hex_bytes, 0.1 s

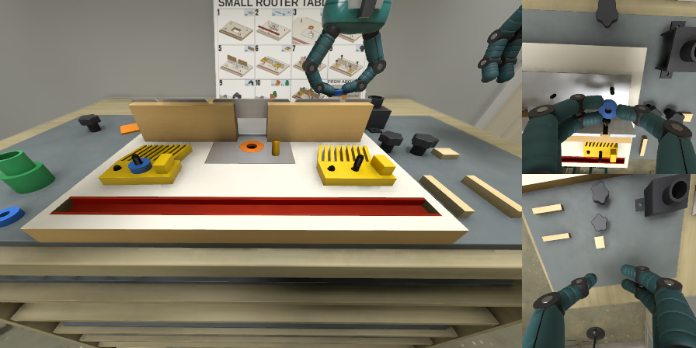R 366 40 282, 0 100 0, 9 0 100, 34, tips 0 -26 145, 12 25 146, -12 25 147. L 134 81 335, 0 100 -1, 100 0 -2, 15, tips 0 17 129, 12 -15 131, -12 -15 131. Base. Head 0 38. Camera 178, 0 62 79, 100 0 0

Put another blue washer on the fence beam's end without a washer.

800800800800800800BB480080080080080080080080080080780584E800800800FF78007F980E8008087EB8008107F5800800800800800
